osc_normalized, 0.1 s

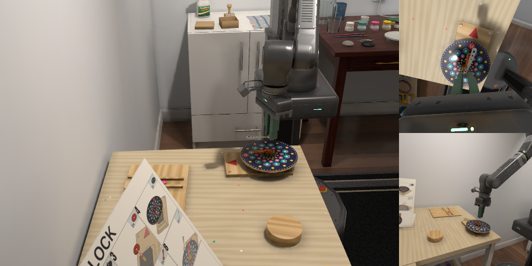R 468 -172 106, 0 0 -100, -93 -36 0, 12. Camera 1432 -363 686, -86 -1 -51, 1 100 -3

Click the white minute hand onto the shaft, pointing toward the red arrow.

[0.002, 0.000, -0.048, 0.000, 0.000, 0.000, 1.00]
